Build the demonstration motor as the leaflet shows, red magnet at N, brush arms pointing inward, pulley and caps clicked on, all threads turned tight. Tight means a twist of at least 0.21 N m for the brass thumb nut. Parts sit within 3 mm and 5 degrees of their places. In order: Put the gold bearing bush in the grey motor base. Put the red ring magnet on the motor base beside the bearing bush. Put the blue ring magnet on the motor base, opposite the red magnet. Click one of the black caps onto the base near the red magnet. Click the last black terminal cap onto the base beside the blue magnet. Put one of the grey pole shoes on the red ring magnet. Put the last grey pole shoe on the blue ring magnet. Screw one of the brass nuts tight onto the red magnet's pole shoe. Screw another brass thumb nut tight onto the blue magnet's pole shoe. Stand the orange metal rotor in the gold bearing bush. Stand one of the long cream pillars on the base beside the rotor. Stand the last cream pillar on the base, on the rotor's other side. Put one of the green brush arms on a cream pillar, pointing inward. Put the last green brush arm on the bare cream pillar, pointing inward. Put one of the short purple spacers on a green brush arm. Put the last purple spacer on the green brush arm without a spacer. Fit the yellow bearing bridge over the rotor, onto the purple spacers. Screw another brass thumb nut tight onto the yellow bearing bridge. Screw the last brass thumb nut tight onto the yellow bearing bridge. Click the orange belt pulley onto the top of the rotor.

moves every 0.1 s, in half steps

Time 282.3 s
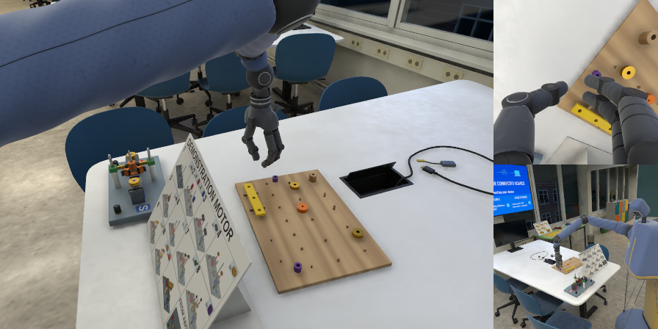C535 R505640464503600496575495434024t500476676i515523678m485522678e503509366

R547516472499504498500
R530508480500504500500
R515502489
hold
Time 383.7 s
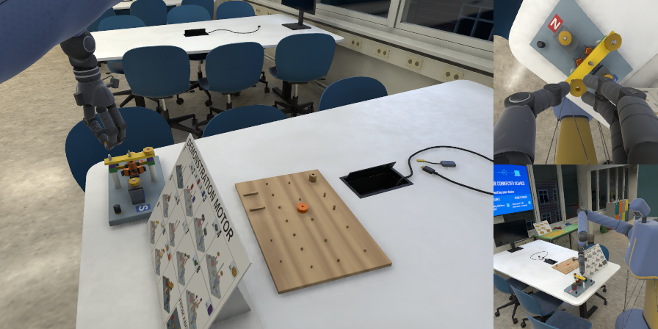C535 R394614449503600498586496448018t500480676i515520677m485520677e471484392

R484516494
hold
hold
hold
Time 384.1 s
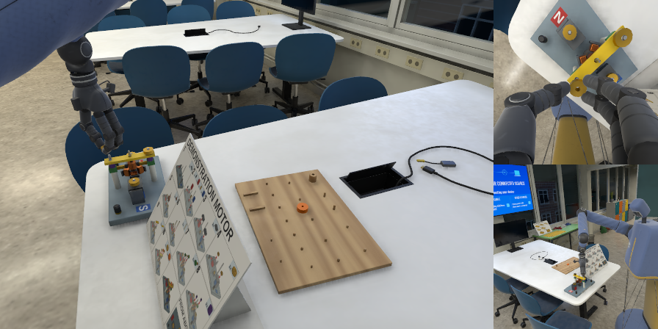C535 R392617448503600498587496451018t500480676i515520677m485520677e471486394

hold
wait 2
R497500499
hold
hold
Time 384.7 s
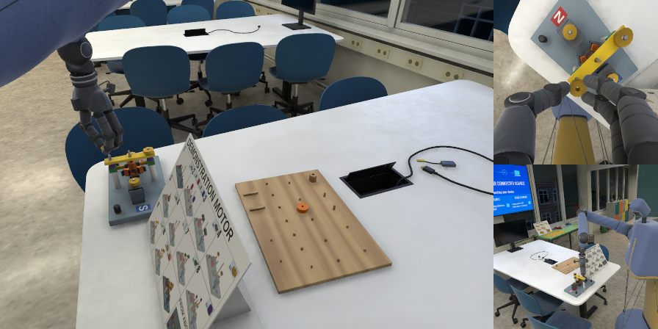C535 R392617448503600498587496451018t500480676i515520677m485520677e471486394

hold
R499508498
R502518499
R502518499
R498510501
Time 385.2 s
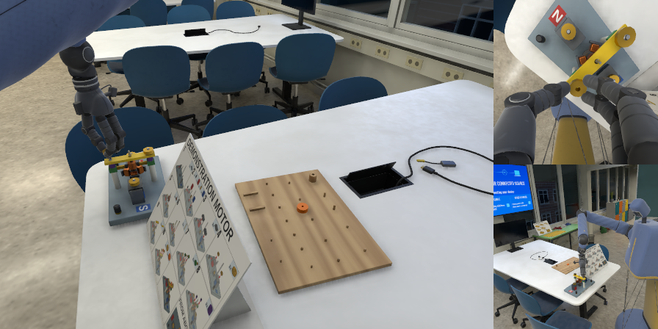C535 R393620448503600497587496451018t500480676i515520677m485520677e471488394

R497504499
R497504499
R497502499
hold
